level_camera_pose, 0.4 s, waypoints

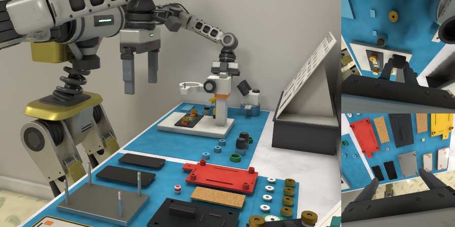R -63 174 796, 0 100 0, -36 0 -93, 110. L 216 348 1433, -13 94 -32, 92 -1 -39, 29. Base. Camera 1211, 0 30 96, 100 -1 0
R484544449500600500464500407110 L554587608487594468592499461029 B500500500

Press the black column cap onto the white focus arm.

L552561595488594468593500464021
